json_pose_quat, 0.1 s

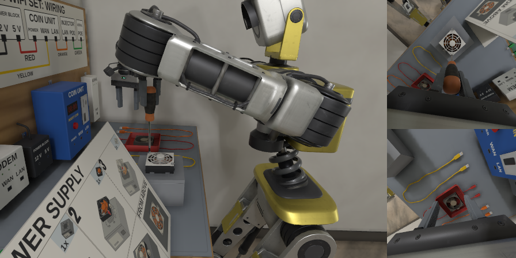R 474 -295 203, 0 0 -100, 94 -34 0, 60. L 365 -75 277, 2 -1 -100, 81 59 1, 29. Base. Camera 278 616 447, -6 -94 -34, -100 4 6
{"right": {"position": [0.474, -0.295, 0.203], "rotation": [0.000, -0.820, -0.573, 0.000], "gripper": 0.060}, "left": {"position": [0.365, -0.075, 0.277], "rotation": [0.013, 0.452, 0.892, -0.001], "gripper": 0.029}, "base": [0.000, 0.000, 0.000]}

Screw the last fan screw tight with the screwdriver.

{"right": {"position": [0.475, -0.295, 0.202]}, "left": {"position": [0.366, -0.074, 0.282], "rotation": [0.013, 0.436, 0.900, -0.001], "gripper": 0.000}}
